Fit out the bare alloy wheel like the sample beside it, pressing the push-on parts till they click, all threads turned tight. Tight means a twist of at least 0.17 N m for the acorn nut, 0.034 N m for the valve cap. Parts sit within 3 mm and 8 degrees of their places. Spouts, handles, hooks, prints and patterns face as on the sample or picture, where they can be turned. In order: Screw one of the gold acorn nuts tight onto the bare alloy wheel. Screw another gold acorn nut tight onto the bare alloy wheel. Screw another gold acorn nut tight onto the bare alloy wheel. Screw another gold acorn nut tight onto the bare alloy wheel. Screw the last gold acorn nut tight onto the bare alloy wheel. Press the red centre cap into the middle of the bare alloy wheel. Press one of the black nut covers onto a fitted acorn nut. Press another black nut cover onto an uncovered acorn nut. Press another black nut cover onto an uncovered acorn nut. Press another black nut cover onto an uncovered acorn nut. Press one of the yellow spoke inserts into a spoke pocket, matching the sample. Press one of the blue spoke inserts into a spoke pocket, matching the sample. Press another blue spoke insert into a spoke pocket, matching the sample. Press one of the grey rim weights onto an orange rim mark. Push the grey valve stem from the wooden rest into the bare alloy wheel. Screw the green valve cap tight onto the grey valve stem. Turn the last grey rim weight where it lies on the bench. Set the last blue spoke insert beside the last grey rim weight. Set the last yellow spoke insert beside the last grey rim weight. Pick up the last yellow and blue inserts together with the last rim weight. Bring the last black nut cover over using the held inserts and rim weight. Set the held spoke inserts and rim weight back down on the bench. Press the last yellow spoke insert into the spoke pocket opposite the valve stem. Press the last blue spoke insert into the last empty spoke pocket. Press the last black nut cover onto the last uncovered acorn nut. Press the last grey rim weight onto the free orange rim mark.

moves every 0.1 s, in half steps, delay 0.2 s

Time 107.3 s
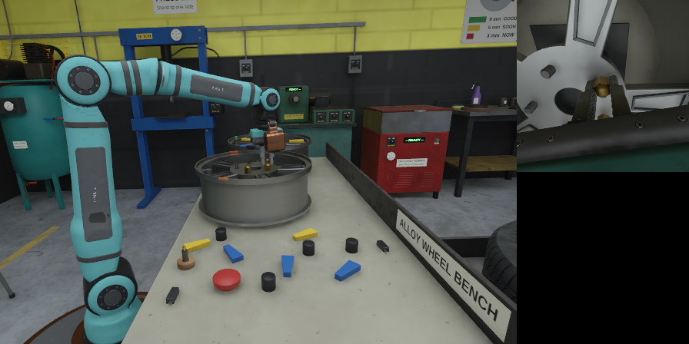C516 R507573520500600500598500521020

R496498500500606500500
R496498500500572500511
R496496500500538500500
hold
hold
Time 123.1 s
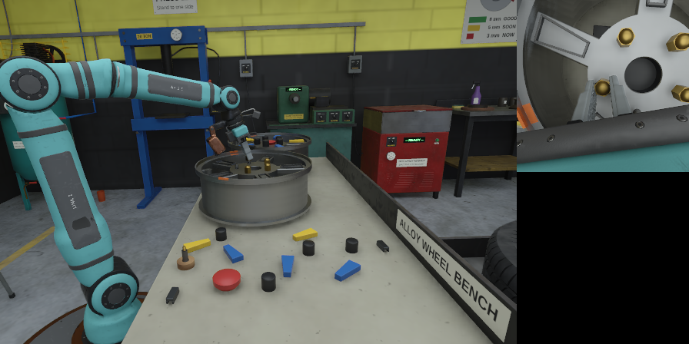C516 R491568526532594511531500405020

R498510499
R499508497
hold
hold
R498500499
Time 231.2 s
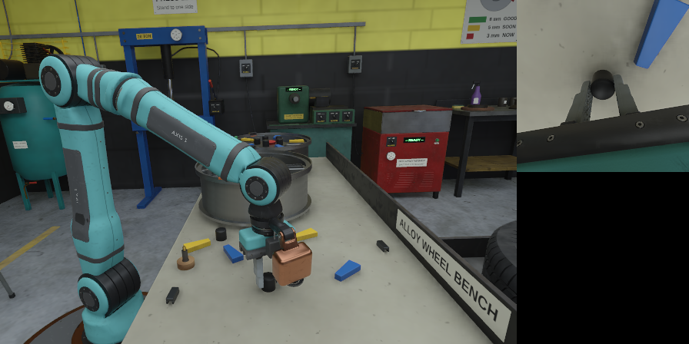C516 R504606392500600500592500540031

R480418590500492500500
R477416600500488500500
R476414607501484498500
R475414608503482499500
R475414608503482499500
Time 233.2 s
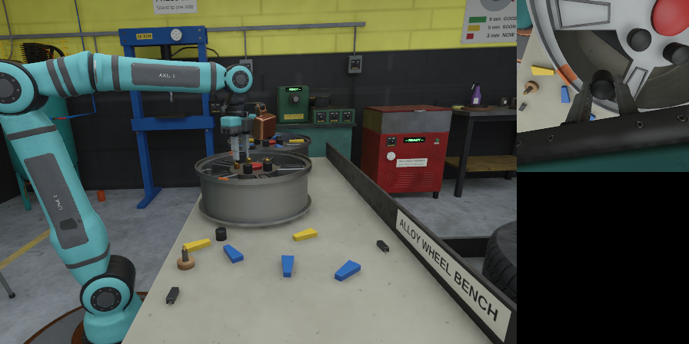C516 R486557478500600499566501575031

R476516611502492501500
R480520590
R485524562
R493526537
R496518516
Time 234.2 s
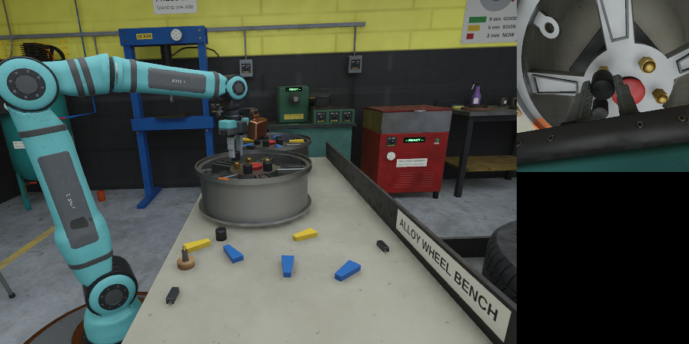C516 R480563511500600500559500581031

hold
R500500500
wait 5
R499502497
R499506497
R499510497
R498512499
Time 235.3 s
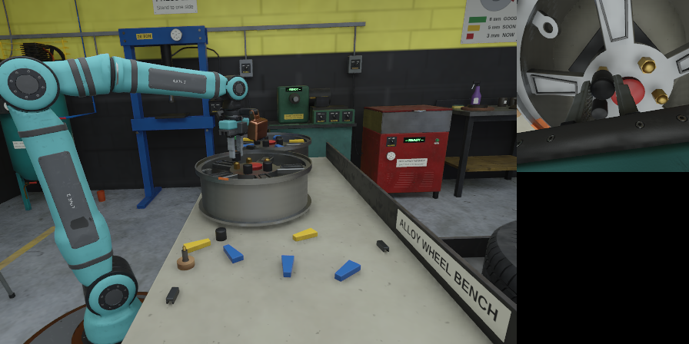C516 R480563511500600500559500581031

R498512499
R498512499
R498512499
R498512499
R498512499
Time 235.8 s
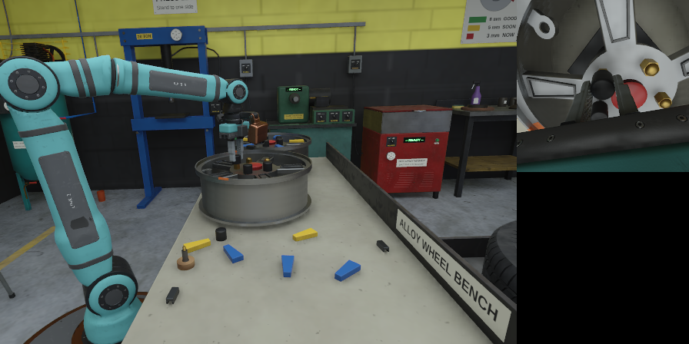C516 R480566511500600500559500581031

R498512499
R498512499
R498512499
R498512499
R498510499
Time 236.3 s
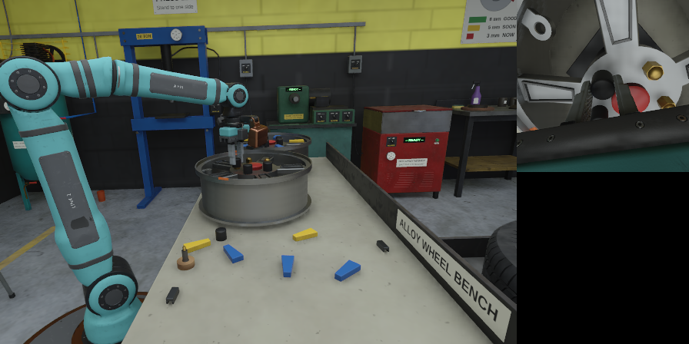C516 R480569511500600500559500581031

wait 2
R498508499
R498514499
R498520499
R498524499
R498526499500500500500
hold
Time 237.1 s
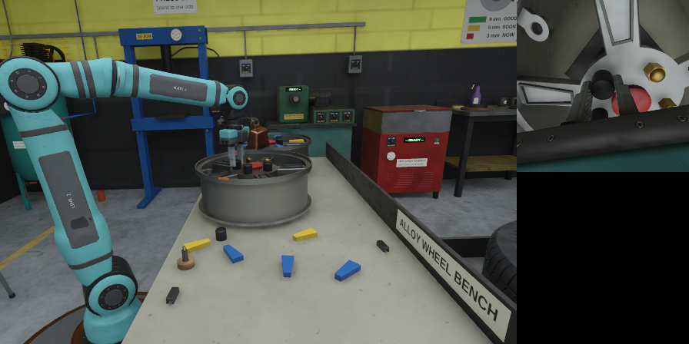C516 R480571511500600500559500581031

hold
hold
R496512498
R496502498
R496496498
R496494498
hold
hold
R498498499
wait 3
R496498498500500500510
R496498498500500500509
hold
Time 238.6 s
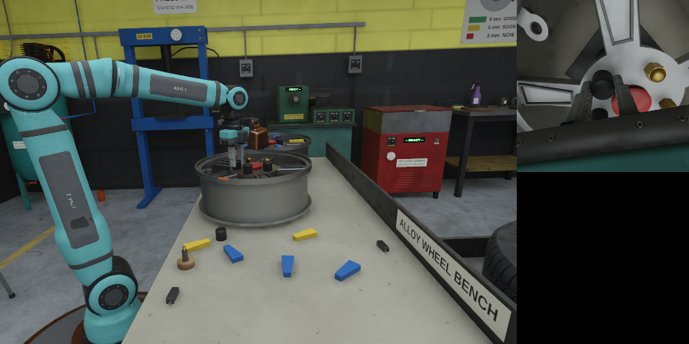C516 R480571511500600500559500581031

hold
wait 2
R499476497500502500500
R499452493500504500500
R497420483500510500500
R495404471500520500500
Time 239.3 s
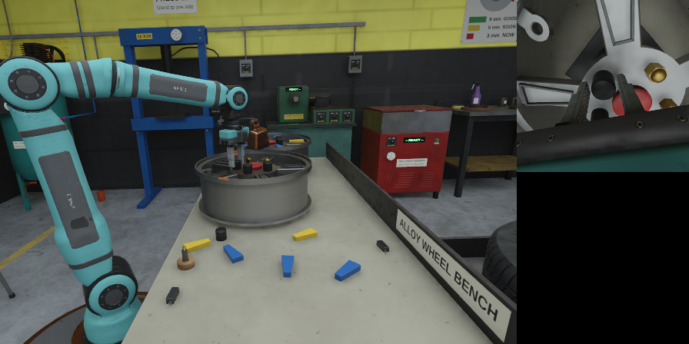C516 R480571511500600500559500581040

R491408442500542500500
R485426417500566500510
R484456396500590500500
R482480388500606500500
R483500389500614500500
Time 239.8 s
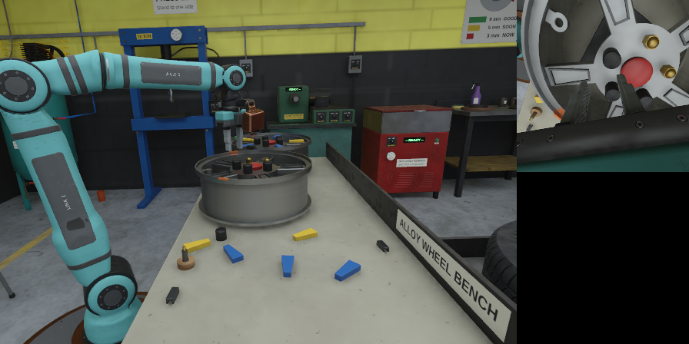C516 R479554503500600500574500567040

R483510389498616499500
R483518389497616501500
R483524386497618501500
R483532386499618502500
R481544386498616499500
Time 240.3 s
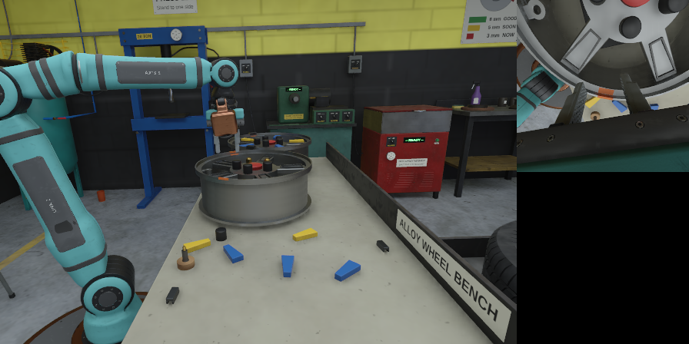C516 R476552483500600501600500502050

R483564391497604501500
R484582401497590501500
R488604420499568502500
R492616440498548499500
R494622459498532499500
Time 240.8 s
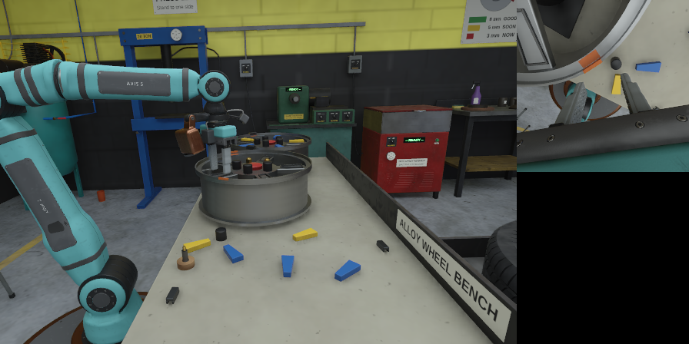C516 R472563458500600500565500424050

R496620471498522499500
R496606480500516500500
R498590486500510500500
R498566490500508500500
R498548495
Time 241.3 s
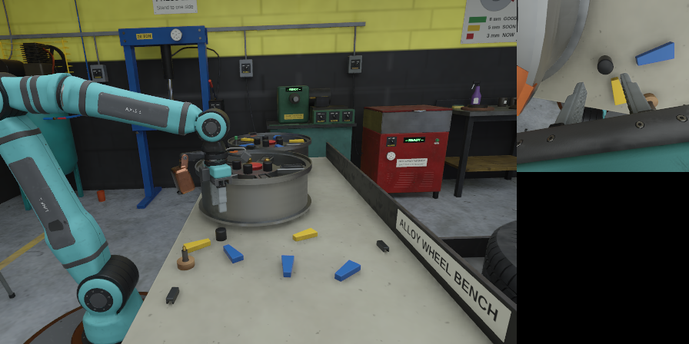C516 R471587449500600500543500410050

R499526497
hold
hold
hold
R498514499
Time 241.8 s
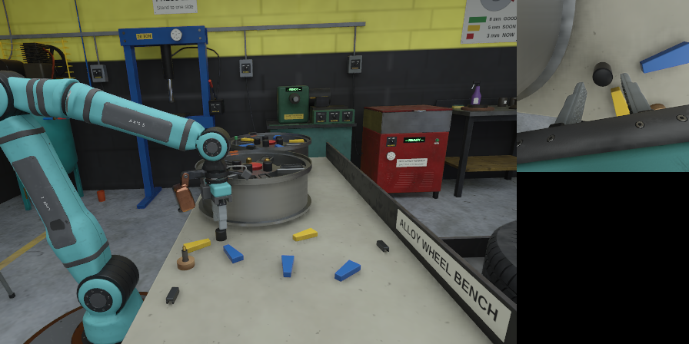C516 R471597448500600500540500408050

R498528499
R498542499
R500540500
R498532499
R499520497
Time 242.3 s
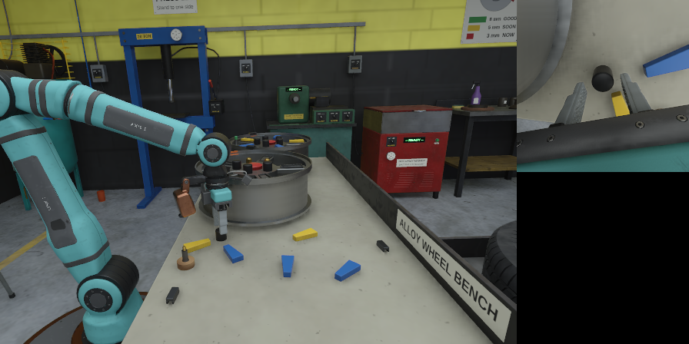C516 R471602448500600500540500408050

R499510497
hold
hold
R498498499500500500460
R498498499500500500460
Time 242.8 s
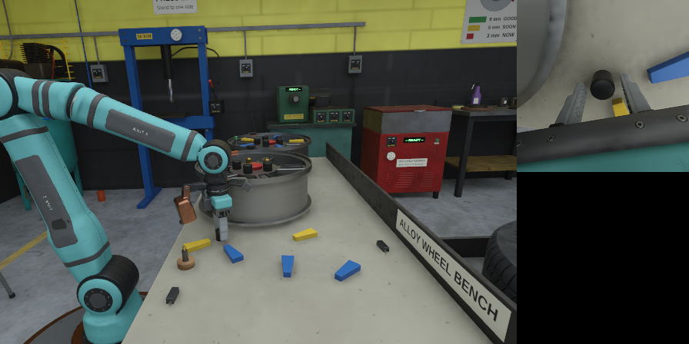C516 R471606448500600500540500408050

R498498499500500500460
R498498499500500500490
R498498499500500500490
R498498499500500500490
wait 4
R501480498501498498500
R502460496
R504436497501494498500
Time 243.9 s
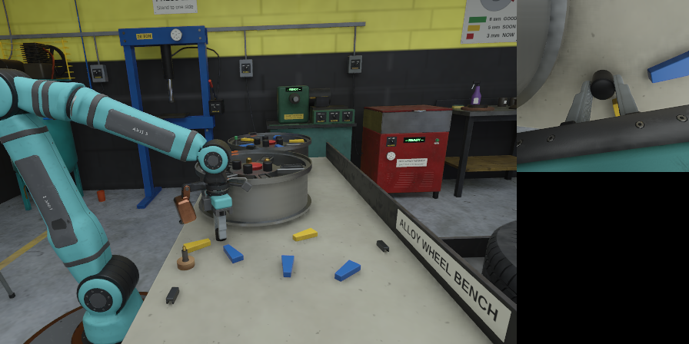C516 R471606448500600500540500408031

R504422497501492498500
R507412499501488498500
R509402500501488498500
R513390504500486500500
R517378511500486500500
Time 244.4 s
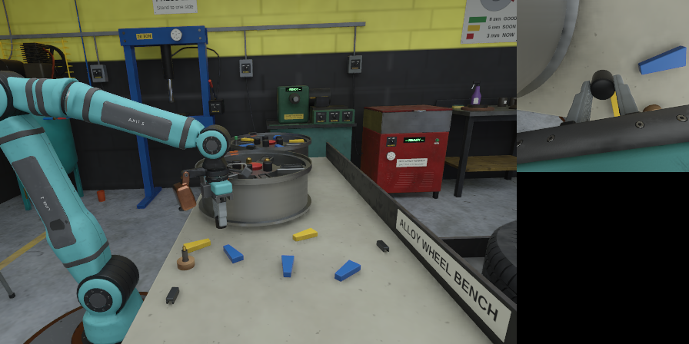C516 R472596448501600500543500410031

R522374522499486502500
R527376536498486504500
R534392557498486504500
R543412579499486502500
R549444600501486498500
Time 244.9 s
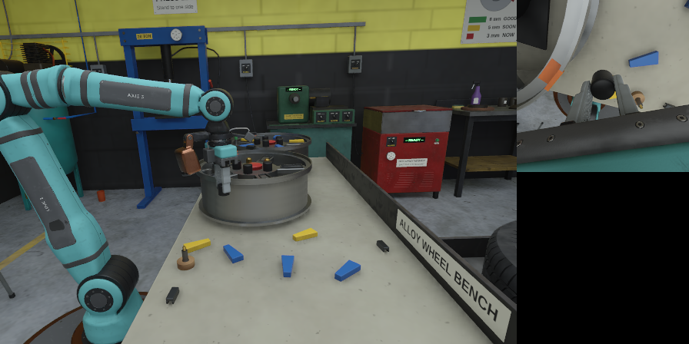C516 R476570451500600500553500415031

R552470615504486497500
R553490622504486497500
R553498627504486497500
R553502627504488497500
R552502629504488497500
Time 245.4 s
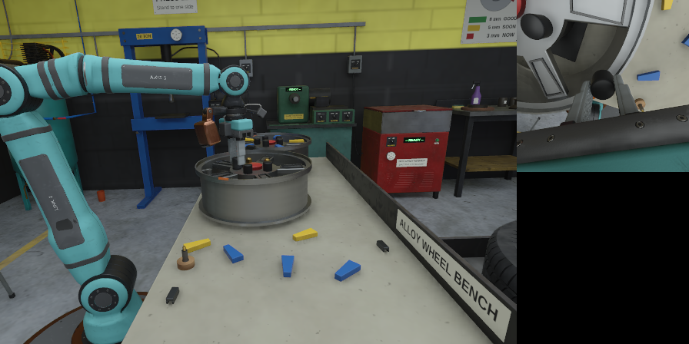C516 R484558468500600499560499420031

R553506627504488497500
R553506627503486499500
R553510622502486501500
R551510619501486503500
R546510605499488502500
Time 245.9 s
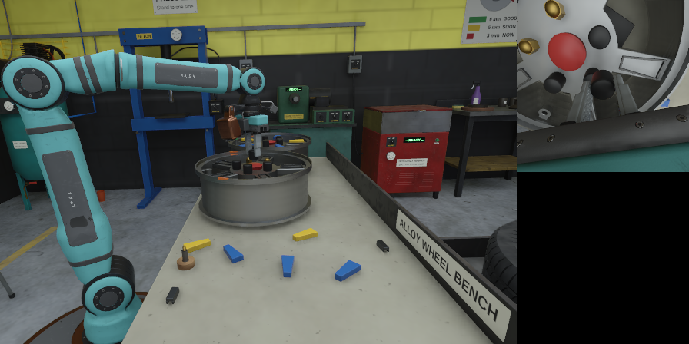C516 R497558497502600500568499427031

R537508588499490502500
R524512559
R514518534500496500500
R505516516
hold
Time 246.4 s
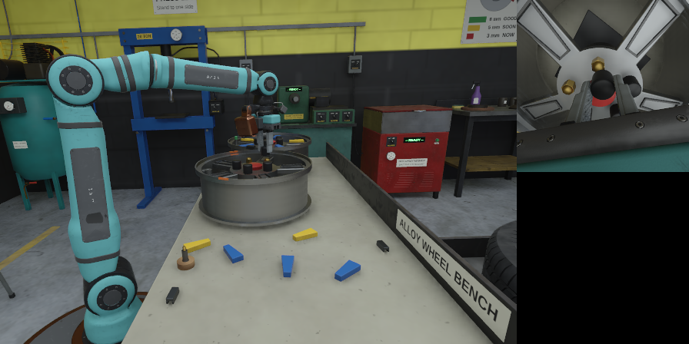C516 R506561518500600499574500433031

hold
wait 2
R498500499
R498502499
R498508499
R496510498
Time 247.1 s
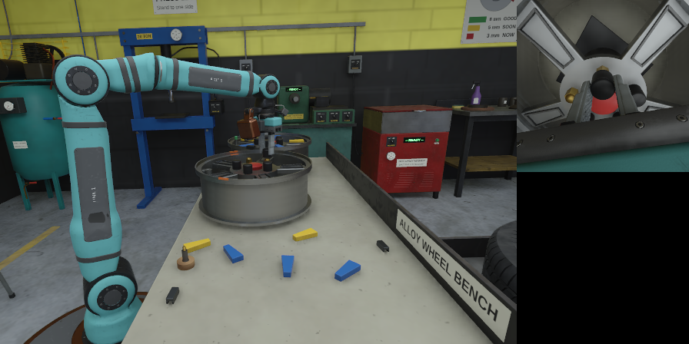C516 R507563520500600500574500433031

R496512498
R496512498
R498512499
R498512499
R498512499
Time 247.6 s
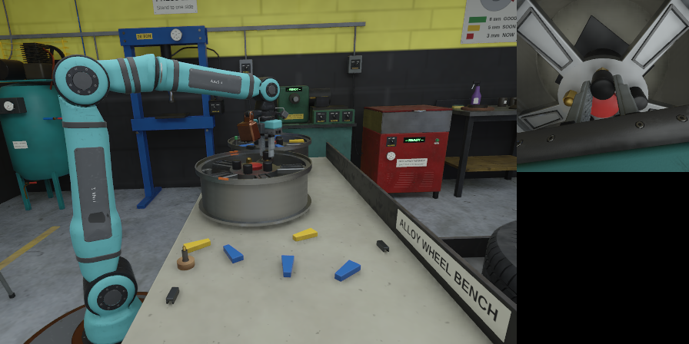C516 R507566520500600500574500433031

R498512499
R497512501
R497512501
R496512500
R496510498
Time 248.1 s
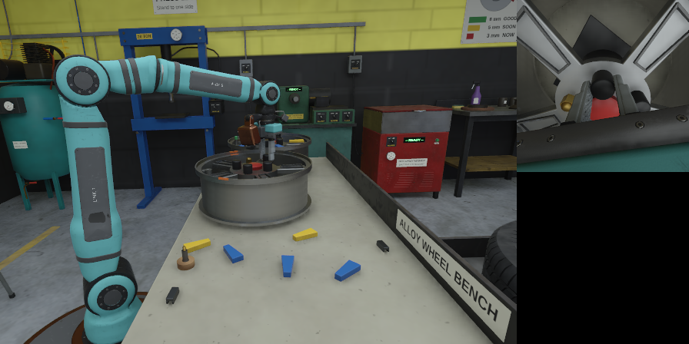C516 R507568520500600500574500433031

R496506498
R498502499
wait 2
R498508499
R498514499
R498520499
R498524499
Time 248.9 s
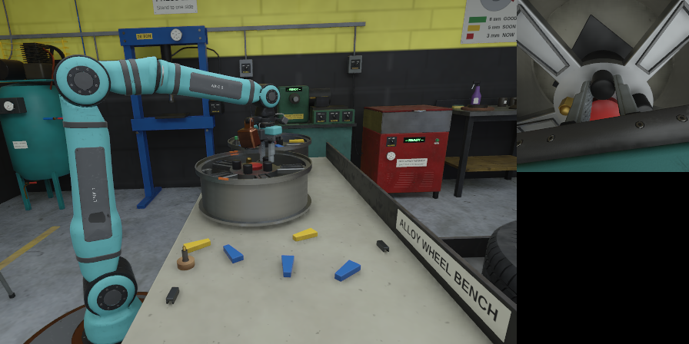C516 R507571520500600500574500433031

R498524499
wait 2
R498512499
R498500499
R496496498
R496494498
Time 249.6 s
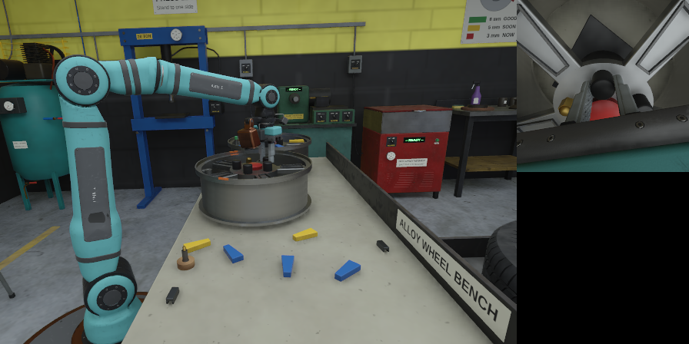C516 R507571520501600500574499433031

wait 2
R496492498500500500510
R498492499500500500509
hold
R498496499
hold
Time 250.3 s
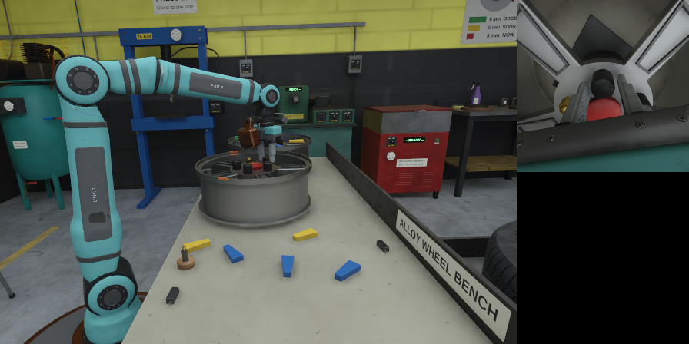C516 R507570520500600500574500433040

hold
R497480496
R500460491
R507444468
R517442439500502500500
R526456406500506500500
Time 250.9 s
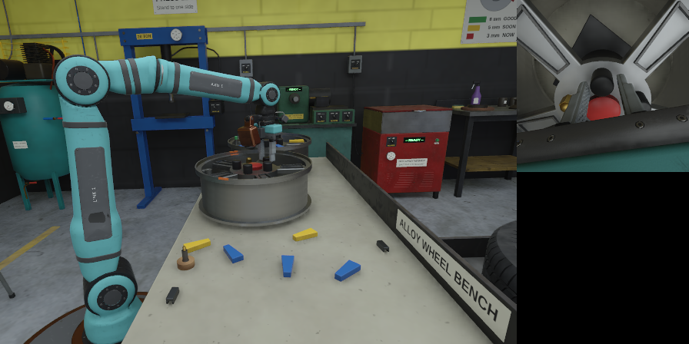C516 R507568520500600500574500433040

R534472385500510500505
R538486374500514500500
R537494371500516500500
R538496369500516500500
R538498369498516499500
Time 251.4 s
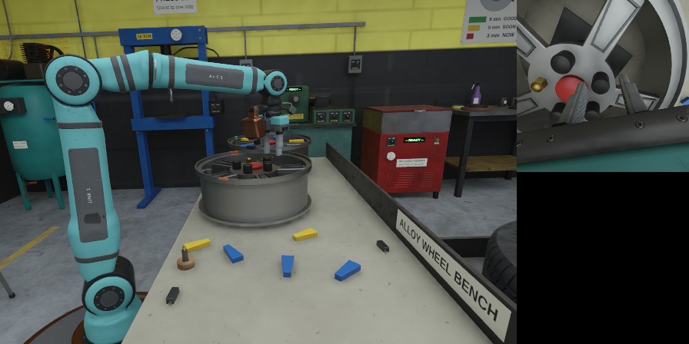C516 R513560502500600500571500430045

R538498369498516499500
R537500371498516499500
R537506371498516499500
R538516374498516499500
R535538379498516499500
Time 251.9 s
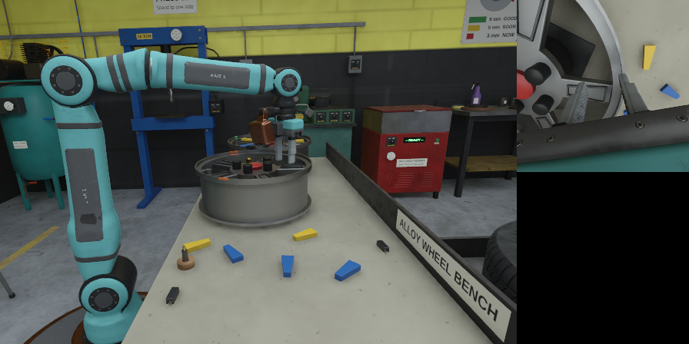C516 R521560475499600501563501422045

R531562393498516499500
R524588416498516499500
R517608439498514499500
R511618461498512499500
R506620474498510499500
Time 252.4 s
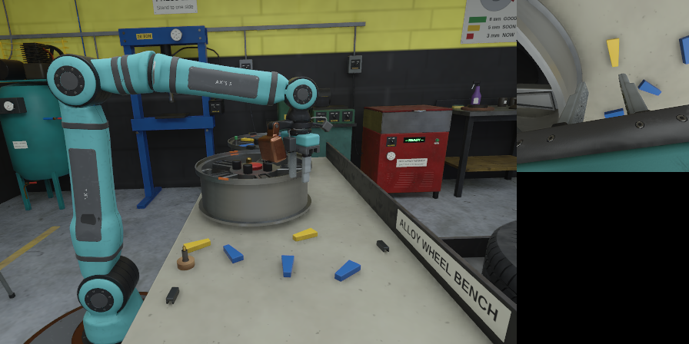C516 R528567453500600501555501416045

R500606487
R499588493
R497564496500502500500
R498544499
R496524498
